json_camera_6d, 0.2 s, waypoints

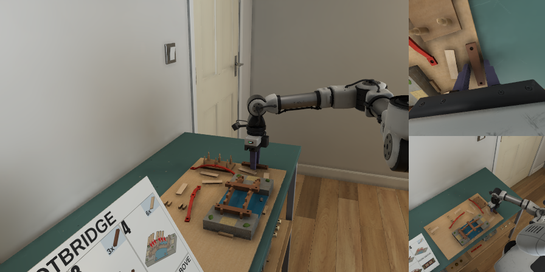R 187 104 1156, 3 94 35, 44 -32 84, 30. Base. Camera 529, -3 -94 -35
{"arm": {"position": [0.187, 0.104, 1.156], "rotation": [-0.900, -0.129, 0.417, 0.436, -0.323, 0.840], "gripper": 0.030}, "base": [0.000, 0.000, 0.000]}

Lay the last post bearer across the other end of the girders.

{"arm": {"position": [0.187, 0.103, 1.155], "rotation": [-0.900, -0.130, 0.417, 0.436, -0.323, 0.840], "gripper": 0.012}, "base": [0.000, 0.000, 0.000]}
